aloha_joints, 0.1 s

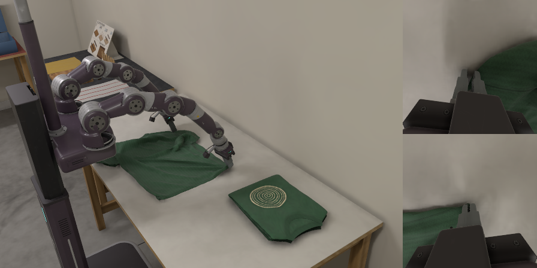R joints 8 79 16 46 4 21 -17, 637 -264 33, 31 -2 -95, 9 -100 5, 3. L joints 8 70 33 41 15 19 -33, 606 243 18, 30 -4 -95, -20 -98 -2, 13. Torso joints 826. Base. Camera -288 -1581 1137, 44 75 -50, 84 -54 -6
[0.133, 1.223, 0.581, 0.721, 0.260, 0.328, -0.577, 0.14, 0.141, 1.376, 0.271, 0.806, 0.077, 0.372, -0.303, 0.03, 0.826, 0.000, 0.000, 0.000]

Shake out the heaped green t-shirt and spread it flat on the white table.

[0.133, 1.229, 0.578, 0.718, 0.259, 0.328, -0.575, 0.14, 0.153, 1.382, 0.267, 0.799, 0.083, 0.378, -0.320, 0.02, 0.826, 0.000, 0.000, 0.000]
